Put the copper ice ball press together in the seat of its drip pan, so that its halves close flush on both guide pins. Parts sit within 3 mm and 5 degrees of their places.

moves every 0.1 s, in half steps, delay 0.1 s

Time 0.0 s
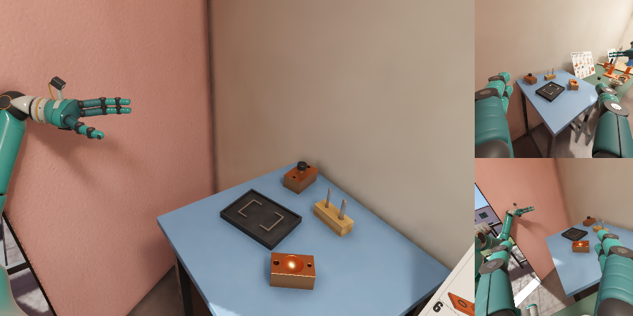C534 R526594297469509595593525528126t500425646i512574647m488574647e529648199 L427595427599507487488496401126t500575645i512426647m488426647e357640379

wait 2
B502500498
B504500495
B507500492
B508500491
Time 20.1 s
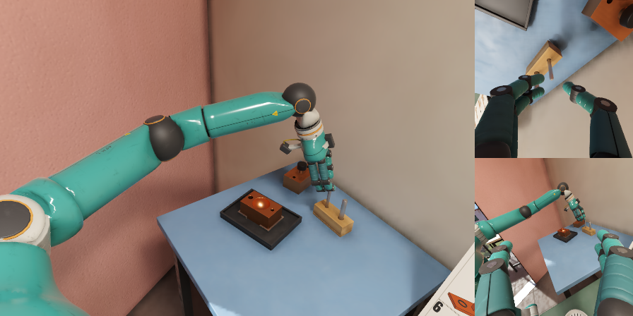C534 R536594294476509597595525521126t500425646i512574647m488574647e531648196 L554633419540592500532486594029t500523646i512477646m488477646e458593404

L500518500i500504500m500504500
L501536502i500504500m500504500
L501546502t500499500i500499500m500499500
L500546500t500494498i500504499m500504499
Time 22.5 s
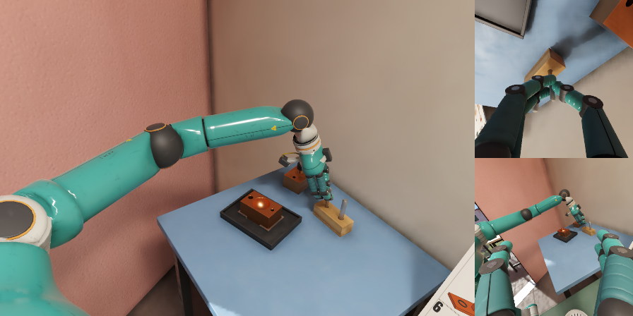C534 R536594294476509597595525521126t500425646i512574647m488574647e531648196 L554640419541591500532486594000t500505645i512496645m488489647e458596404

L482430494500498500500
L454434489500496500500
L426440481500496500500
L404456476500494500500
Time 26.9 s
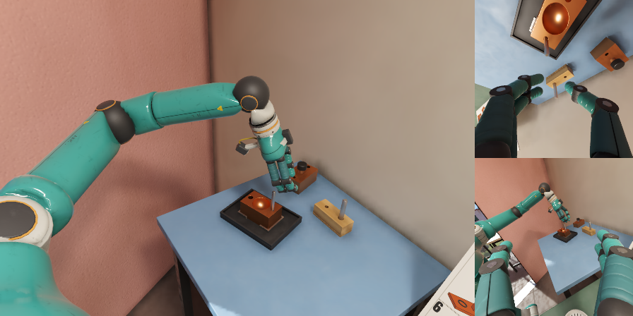C534 R536594294476509597595525521126t500425646i512574647m488574647e531648196 L534624409540592503518489598034t500526646i512476646m488475646e438590413

L601506496500486500500
L598520496502486499500
L593528495500486497500
L568536497502488499500
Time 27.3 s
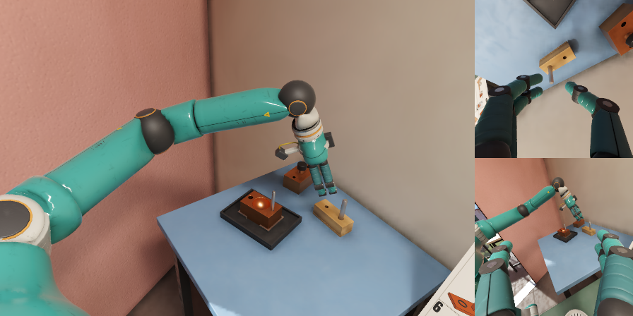C534 R536594294476509597595525521126t500425646i512574647m488574647e531648196 L555627408539592507508489599035t500527646i512475646m488475646e459591404

L541538499502492499500
L518528500
hold
hold
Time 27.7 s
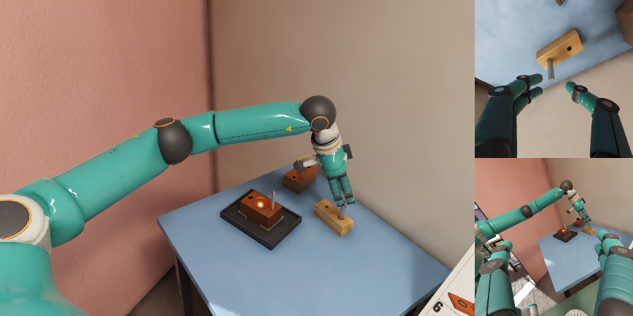C534 R536594294476509597595525521126t500425646i512574647m488574647e531648196 L560633408539591509505489599035t500527646i512475646m488475646e464593401

hold
L501520502t500494499i500504500m500504500
L501538502
L500548500i500504500m500504500
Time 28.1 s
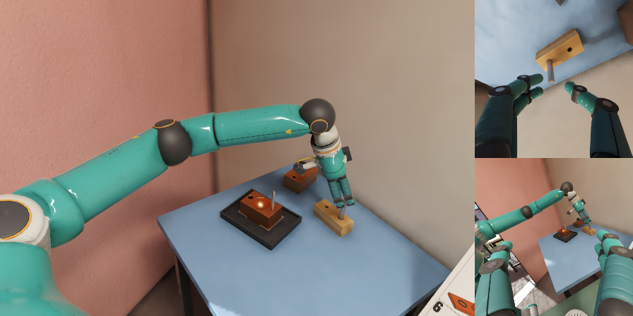C534 R536594294476509597595525521126t500425646i512574647m488574647e531648196 L560637408540591509505489599028t500523645i512477646m488478646e463595401

L500542500i500501500m500501500
L500528500t500495499i500503499m500503499
Lt500499500i500501500m500501500
Lt500497499i500503499m500503499
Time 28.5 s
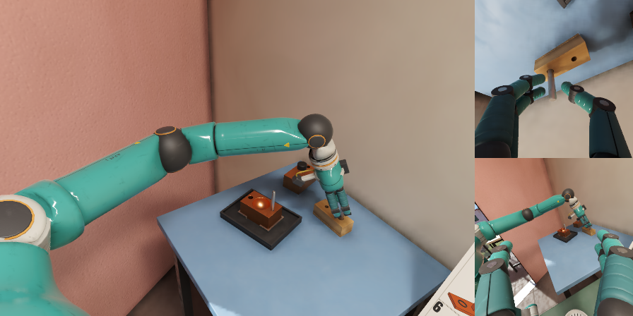C534 R536594294476509597595525521126t500425646i512574647m488574647e531648196 L560643408540591509505489599021t500519644i512480646m488481646e463598401

L500500500t500501500i500499500m500499500
Lt500498501i500502501m500502501
Lt500498501i500503501m500503501
Lt500497501
Lt500496500i500505500m500505500
Lt500495500i500505500m500505500
Lt500495500i500505500m500505500
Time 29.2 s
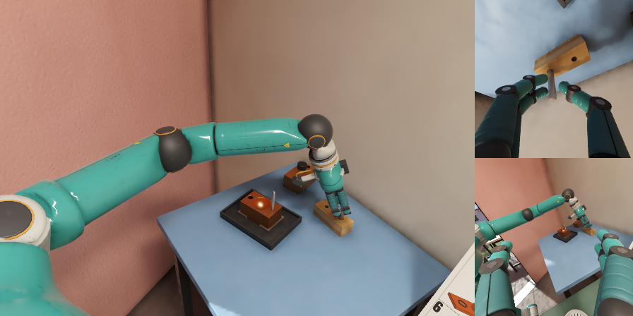C534 R536594294476509597595525521126t500425646i512574647m488574647e531648196 L560643408540591509505489599013t500515645i512485647m488485647e463598401

Lt500495500i500505500m500505500
Lt500495500i500505500m500505500
Lt500501500i500505500m500500499
Li500505500m500500499
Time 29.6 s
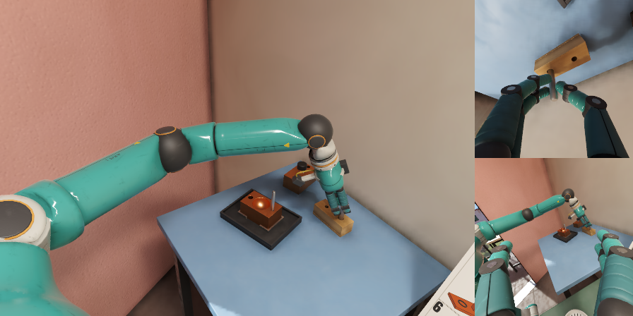C534 R536594294476509597595525521126t500425646i512574647m488574647e531648196 L561643408540591509505489599005t500511646i512490647m488488648e463598401

Lt500497499i500501500m500503499
Lt500493498i500502499m500506499
Lt500490497i500503498m500508498
Lt500490496i500504498m500510497
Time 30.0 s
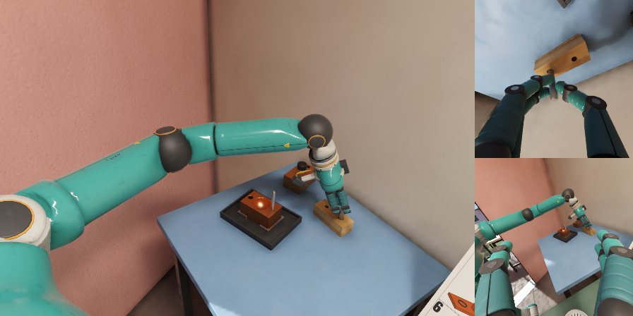C534 R536594294476509597595525521126t500425646i512574647m488574647e531648196 L560643408540591509505489599002t500510646i512494646m488487647e463598401

L500498500t500492496m500510496
L500480500i500503499m500511496
L497458500t500493497i500502499m500512496
L494440500
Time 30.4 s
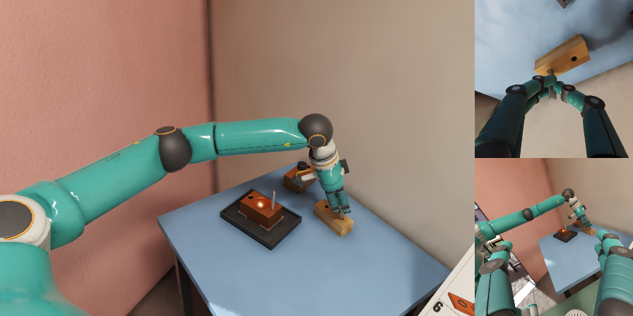C534 R536594294476509597595525521126t500425646i512574647m488574647e531648196 L560640408540591509505489599000t500508645i512497645m488487648e463596401

L486436502
L458436509
L429440518
L410454523500498500500e415476542
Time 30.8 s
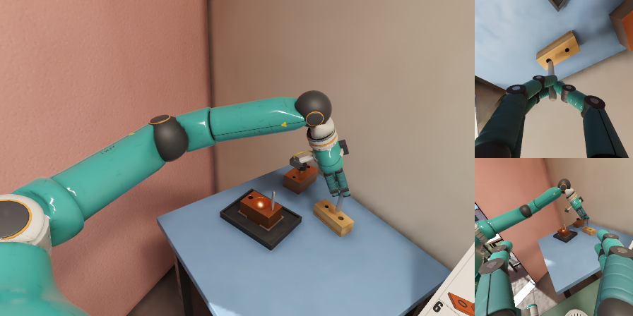C534 R536594294476509597595525521126t500425646i512574647m488574647e531648196 L554627409540591509505488599000t500508645i512497644m488487648e456590406

L403468524
L399480522
L397488524
L397492524500498500500
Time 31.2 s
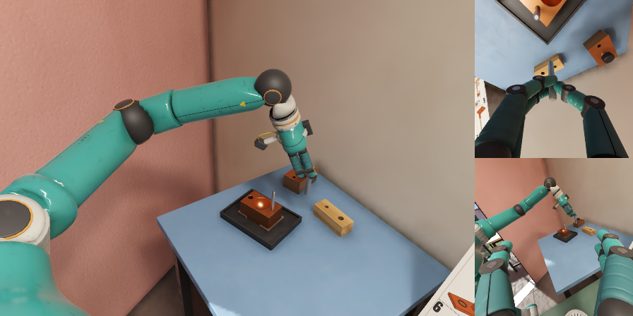C534 R536594294476509597595525521126t500425646i512574647m488574647e531648196 L533620414540591509504488599000t500508645i512497644m488487648e435587413

L396500525
L399510522
L409520522
L435530516
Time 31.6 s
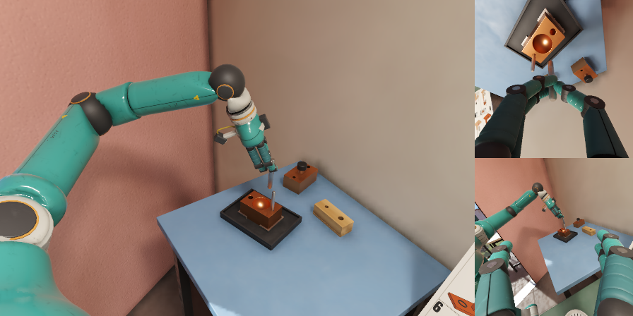C534 R536594294476509597595525521126t500425646i512574647m488574647e531648196 L511621419540591510502488599000t500508645i512497644m488487648e412584415

L465532508
L487522503
hold
hold
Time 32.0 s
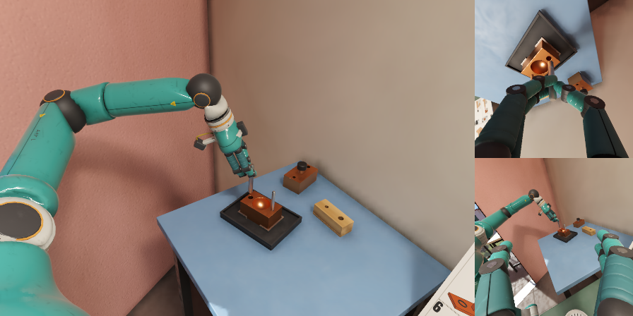C534 R536594294476509597595525521126t500425646i512574647m488574647e531648196 L504626421540591510503488599000t500508645i512497644m488487648e407584414

hold
L502510499497500500500
L502518499494500500500
L500518500494500500500
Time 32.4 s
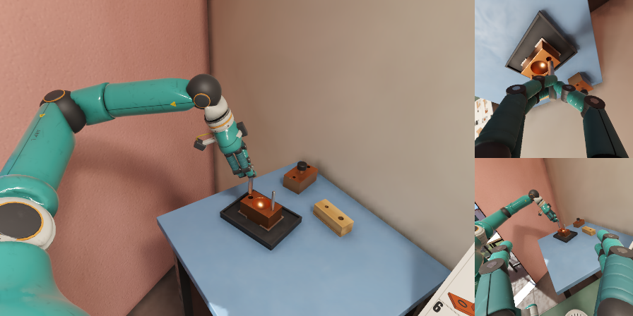C534 R536594294476509597595525521126t500425646i512574647m488574647e531648196 L504628421540591508503490599000t500508645i512497644m488487648e407585415

L500512500
L500510500
L500510500m500512495
hold
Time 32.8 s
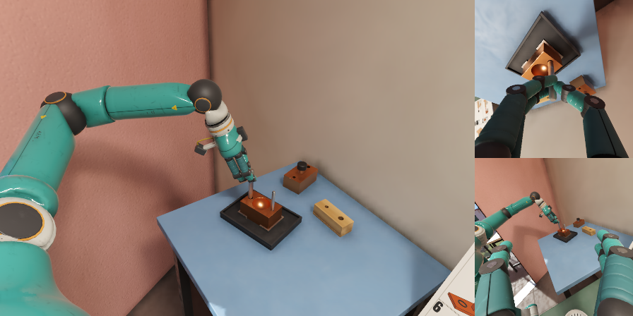C534 R536594294476509597595525521126t500425646i512574647m488574647e531648196 L504631421540591507502492600000t500508645i512497644m488487648e407585415

L500502500
hold
hold
L500516500
L500532500
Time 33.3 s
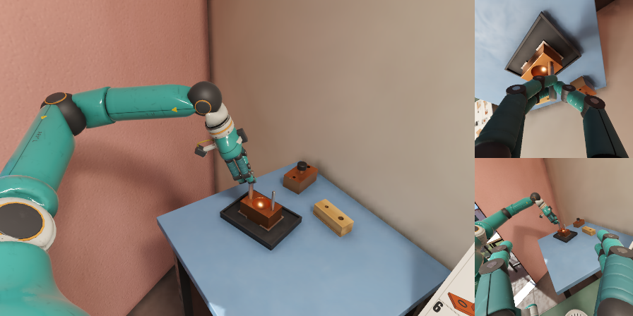C534 R536594294476509597595525521126t500425646i512574647m488574647e531648196 L505631421540591507502492600000t500508645i512497644m488488648e406586415

L500534500
L500522500
hold
L500502500
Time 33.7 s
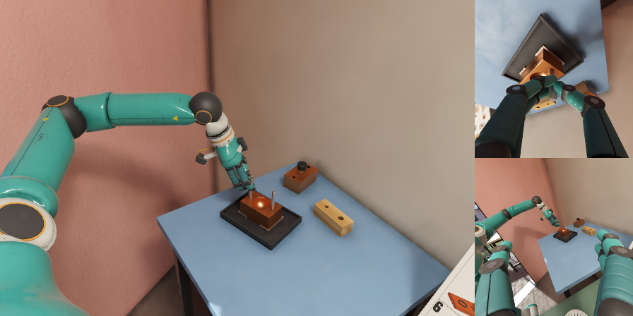C534 R536594294476509597595525521126t500425646i512574647m488574647e531648196 L505638421540591507503492600000t500508645i512497644m488488648e406587415

L500502500
hold
Lt500495498m500509496
Lt500498500m500503499
L500500500t500501500i500499500m500499500
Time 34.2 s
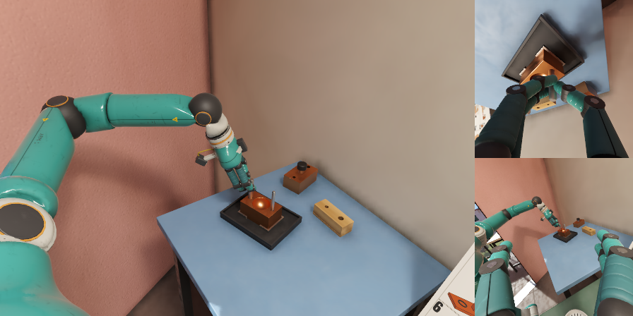C534 R536594294476509597595525521126t500425646i512574647m488574647e531648196 L504638421540591507502492600000t500509645i512497644m488487648e406587415

L500498500t500502500i500497500m500498500
L500492500t500503500i500496501m500497500
L500470500t500504500i500495501m500496500
L503448503502504499500t500512500i500486501m500490499
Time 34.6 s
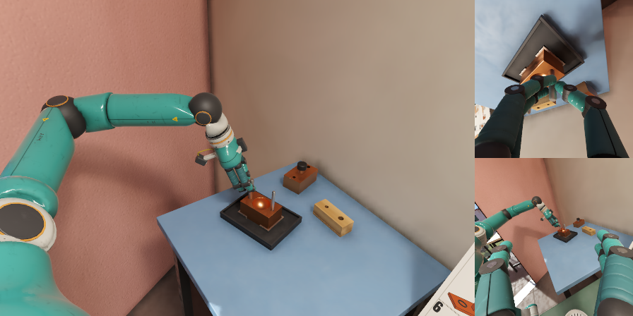C534 R536594294476509597595525521126t500425646i512574647m488574647e531648196 L504636421540591507502492600005t500511646i512495645m488484648e406587415

L513440510510520502500t500519500i500479501m500484499e520484502
L525444518521536506500t500525500i500474501m500478499e538488505
L535458526529548510500t500526499i500473501m500475499
L540474532532556510500t500519499i500477500m500483499
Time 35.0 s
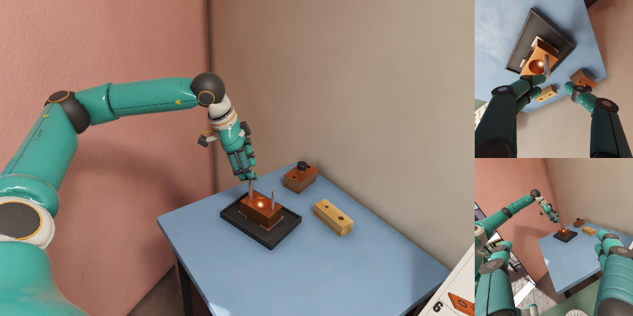C534 R536594294476509597595525521126t500425646i512574647m488574647e531648196 L508624424539592509521482596048t500534646i512471646m488466647e413585415

L544484534535560510500
L544494534535560510500t500504500i500493500m500497500
L544498534534558513500
L545500535533558514500
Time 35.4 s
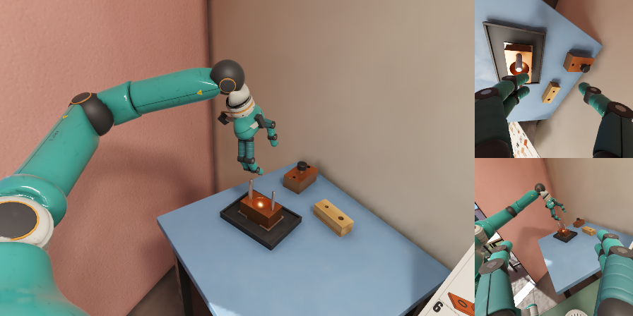C534 R536594294476509597595525521126t500425646i512574647m488574647e531648196 L517621431537592514561464571078t500548645i512453647m488453646e425586415

L545504535533560514500
L544508534533560514500
L544512534531558516500
L542514535531558516500
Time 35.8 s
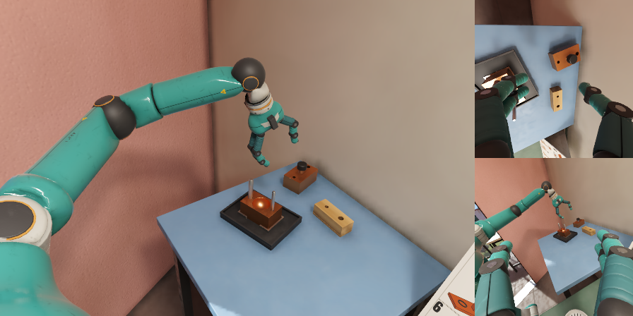C534 R536594294476509597595525521126t500425646i512574647m488574647e531648196 L527622439535592520587461528079t500548645i512453647m488453647e437587413

L541516533533560517500
L540520532531560518500
L540524529530558520500
L537530529531558521500
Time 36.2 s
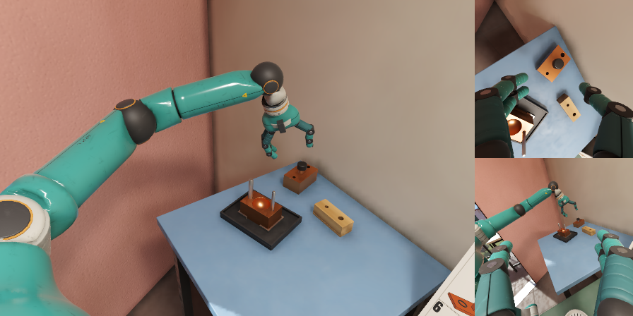C534 R536594294476509597595525521126t500425646i512574647m488574647e531648196 L536626446533591525594472480079t500548645i512453647m488453647e448588409

L535536526531560521500
L529542522528556521500
L521546516521544516500
L513544510516530510500
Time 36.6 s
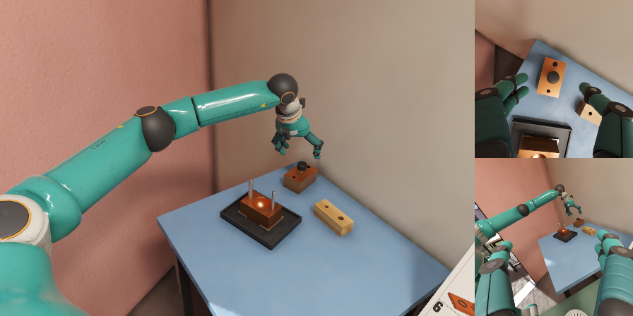C534 R536594294476509597595525521126t500425646i512574647m488574647e531648196 L543634451531590531579494439079t500548645i512453647m488453647e456591405

L505530506509516505500
hold
hold
hold
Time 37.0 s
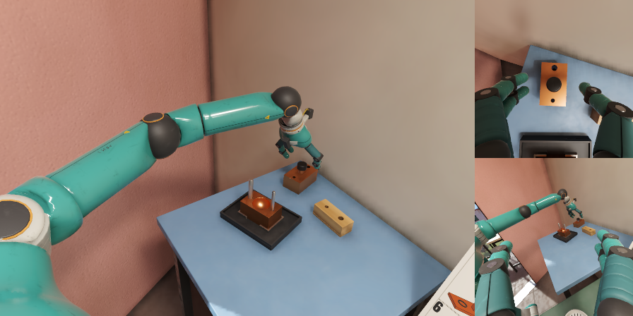C534 R536594294476509597595525521126t500425646i512574647m488574647e531648196 L544639452531589533572500431079t500548645i512453647m488453647e457592405

L501516502t500494500i500505500m500505500
L503534503
L504548502i500505500m500505500
L503550500t500497500
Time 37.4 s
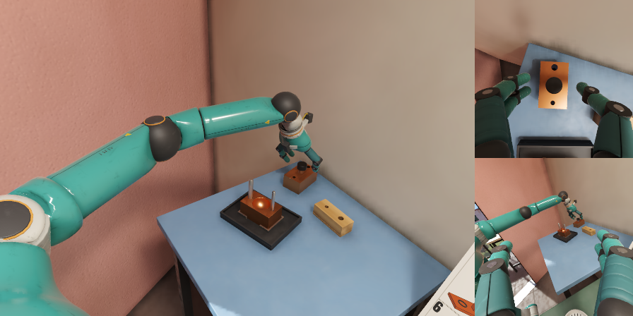C534 R536594294476509597595525521126t500425646i512574647m488574647e531648196 L544646453531589533573500431069t500543645i512457647m488457647e457595405

L500550500t500499500
L498544501
L500528500
hold
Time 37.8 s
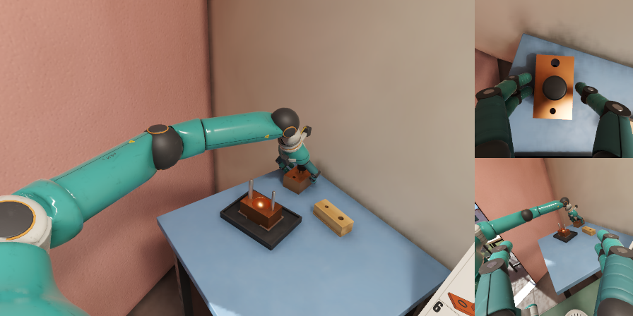C534 R536594294476509597595525521126t500425646i512574647m488574647e531648196 L544654453531589533573500431067t500542645i512458647m488458647e457599404

hold
hold
Lt500496500i500504500m500504500
Lt500495500i500505500m500505500
Lt500495500i500505500m500505500
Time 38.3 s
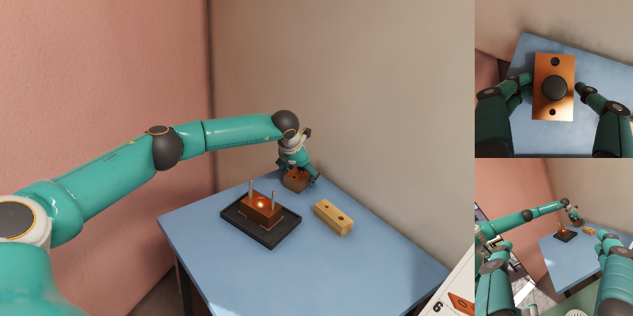C534 R536594294476509597595525521126t500425646i512574647m488574647e531648196 L544655453531589533573500431061t500539645i512461647m488461647e457600405

Lt500495500i500505500m500505500
Lt500495500i500505500m500505500
Lt500495500i500505500m500505500
Li500503499m500503499
Lt500487497i500510498m500510498
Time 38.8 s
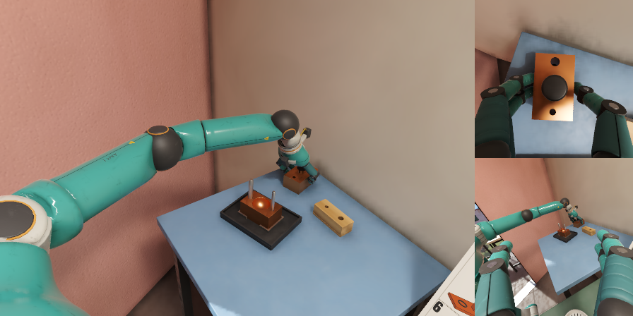C534 R536594294476509597595525521126t500425646i512574647m488574647e531648196 L544655453531589533573500431051t500534645i512466646m488466646e457600405

Lt500477493i500517496m500517496
Lt500474492i500520496m500519496
L500496500t500474492i500521495m500521495
L498478501500498500500
L499456498502494499500
L495432491503478497500
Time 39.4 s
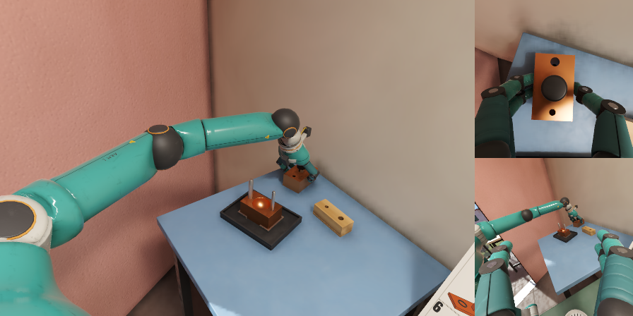C534 R536594295476509597595525521126t500425646i512574647m488574647e531648196 L544651453530589533574500433050t500533645i512466646m488466646e457598405

L490422485502460499500
L486422478500452500500
L483432470500448500500
L478440464500446500500
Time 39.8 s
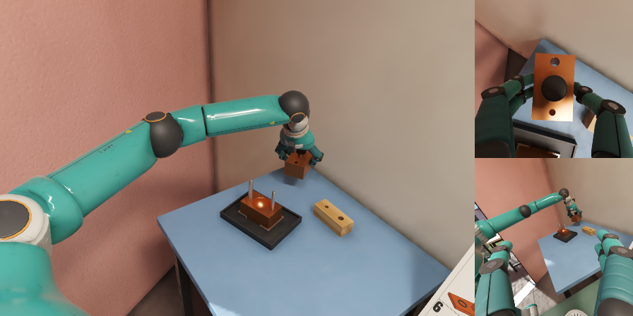C534 R536594294476509597595525521126t500425646i512574647m488574647e531648196 L541636449518589542592500460050t500533645i512466646m488466646e458590404

L473444462500446500500
L470448458498446501500
L466454453498446501500
L465460451500446500500
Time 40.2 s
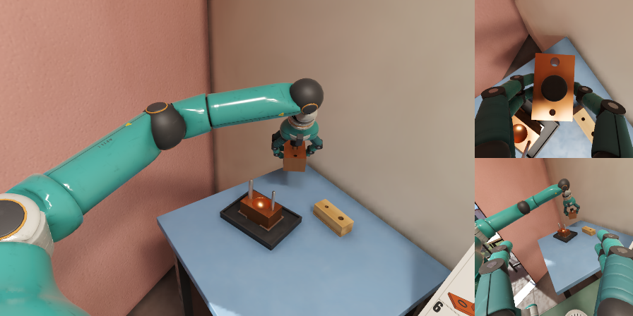C534 R536594294476509597595525521126t500425646i512574647m488574647e531648196 L534625440500589546600500499050t500533645i512466646m488466646e461584402

L463464450500448500500
L462470446498448501500e505470491
L462472446498446501500e504464489
L459478445498446501500e501464492
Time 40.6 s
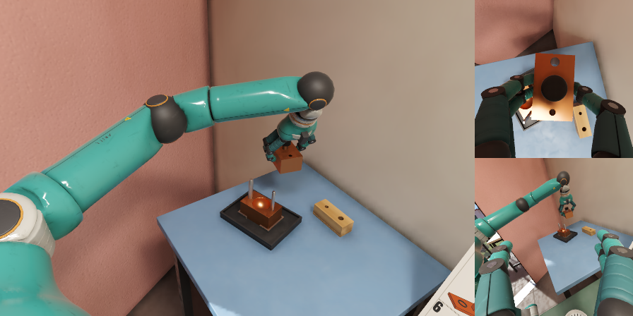C534 R536594294476509597595525521126t500425646i512574647m488574647e531648196 L526619429483589543593499538050t500533645i512466646m488466646e462578401

L458486444497446500500e496466495
L457494445500448500500e493472501
Re499498498 L458502447500450500500e490478501
L469518460498466501500e490486501
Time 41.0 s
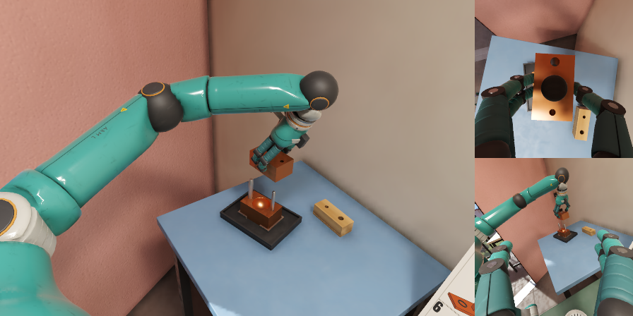C534 R536594294476509597595525521126t500425646i512574647m488574647e531648196 L516618417469589534572499569050t500533645i512466646m488466646e460573400

L481526477498484501500e490492503
L491520489497494500500e497496503
hold
hold
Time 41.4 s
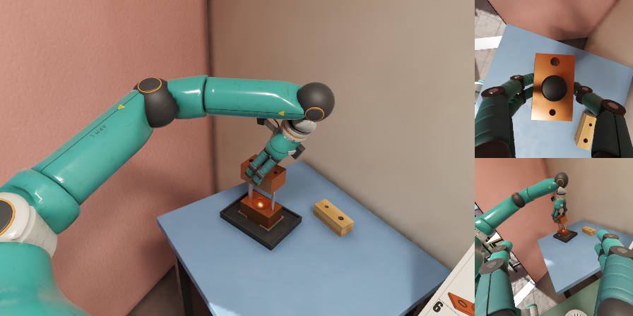C534 R536594294476509597595525521126t500425646i512574647m488574647e531648196 L514622414466589530566500575050t500533645i512466646m488466646e459571401

hold
L500506500
L501514502498500501500e499500498
L500514503e505494496
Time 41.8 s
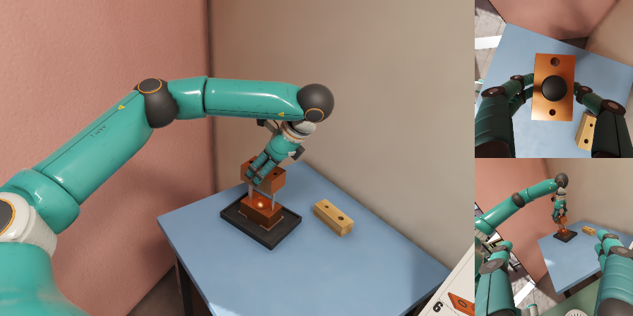C534 R536594294476509597595525521126t500425646i512574647m488574647e531648196 L514624415466589530566500575050t500533645i512466646m488466646e459572401

L500508500e500492497
L502510499e500494497
L502512499e500494497
L499528498e500502500
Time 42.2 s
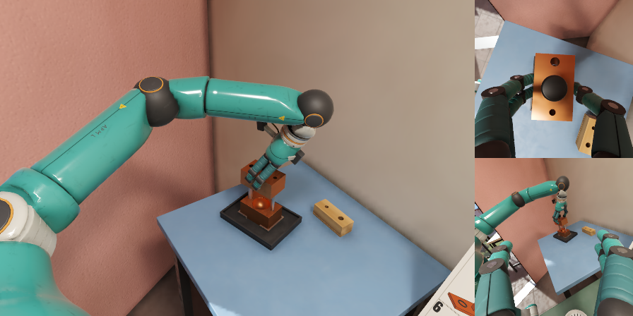C534 R536594294476509597595525521126t500425646i512574647m488574647e531648196 L514627415466589529566501575050t500533645i512466646m488466646e459571400

L500536500e498506501
L500544500e504512502
L502546499
L502540499
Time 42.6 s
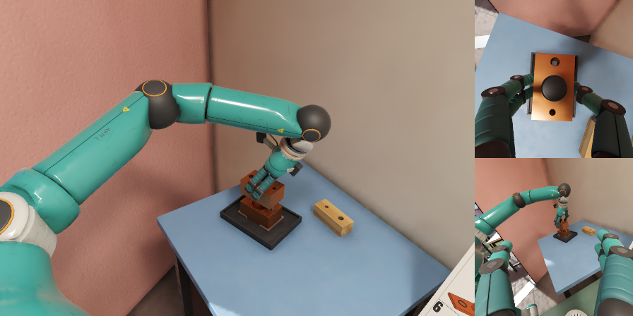C534 R536594294476509597595525521126t500425646i512574647m488574647e531648196 L514636415466589529566501575050t500533645i512466646m488466646e460574401

L500528500
L499512498
hold
hold
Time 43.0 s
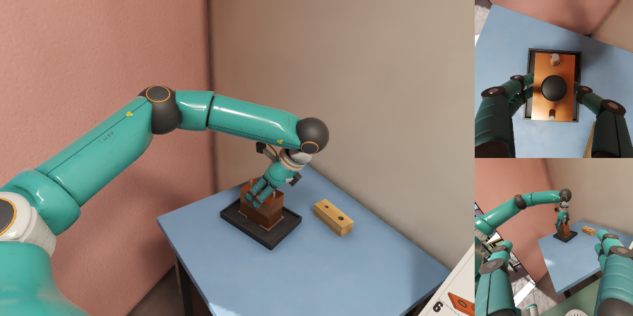C534 R536594294476509597595525521126t500425646i512574647m488574647e531648196 L514640415466589529566501575050t500533645i512466646m488466646e460575401

hold
L500500500t500487497i500511498m500510498
Lt500501500i500501500m500501500
L500498500t500502500i500499500m500499500
Lt500502500i500497500m500497500
Lt500503500i500496500m500496500
L500494500t500508500i500492500m500492500
L500478500t500516500i500485500m500485500
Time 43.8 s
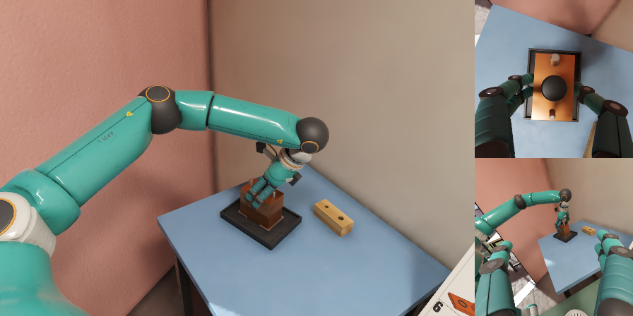C534 R536594294476509597595525521126t500425646i512574647m488574647e531648196 L514640415466589529566501575061t500539645i512461647m488461646e460575401

L500460500t500518500i500483500m500483500
L498448501
L497442500e498456488
L491434492e490446488
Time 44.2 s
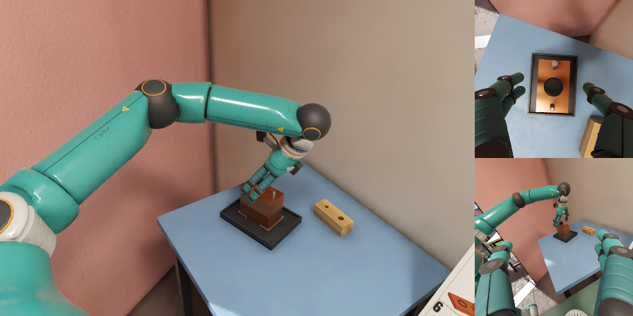C534 R536594294476509597595525521126t500425646i512574647m488574647e531648196 L513630415466589529566501575094t500556645i512445647m488445647e459569400

L483428483e481438487
L466434471501502502500e468434490
L454446463e457434492
L454464463500500500500e459448495
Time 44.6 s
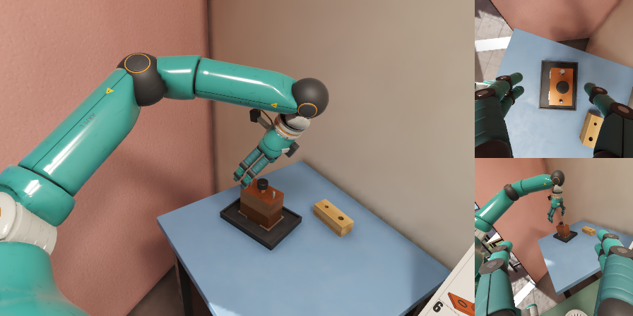C534 R536594294476509597595525521126t500425646i512574647m488574647e531648196 L507616409466589531567500574095t500557645i512444647m488444646e453556398

L466478471e469468497
L482492484
hold
hold
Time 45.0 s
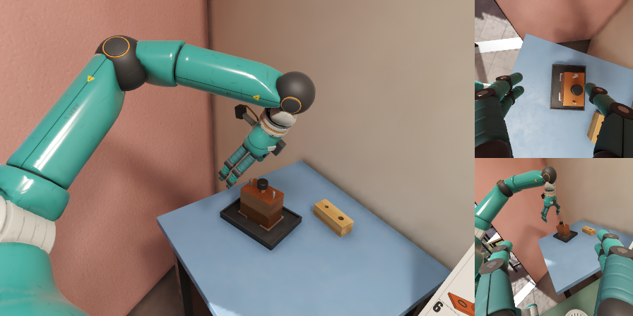C534 R536594294476509597595525521126t500425646i512574647m488574647e531648196 L502613405466589530567500574095t500557645i512444647m488444646e448551398

hold
hold
hold
hold
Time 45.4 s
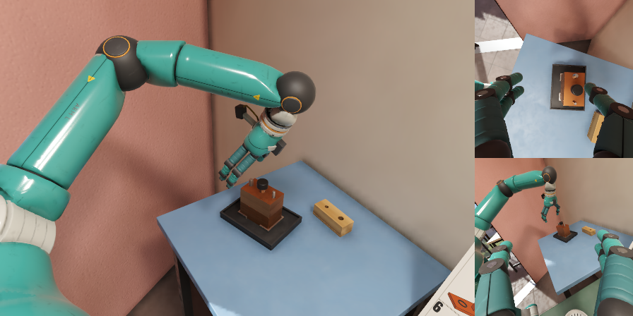C534 R536594294476509597595525521126t500425646i512574647m488574647e531648196 L502613405466589530567500575095t500557645i512444647m488444646e448551398

hold
hold
hold
hold
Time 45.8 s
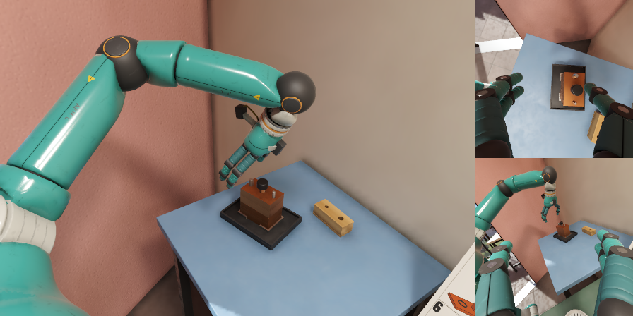C534 R536594294476509597595525521126t500425646i512574647m488574647e531648196 L502613405466589530567500575095t500557645i512444647m488444646e448551398

done
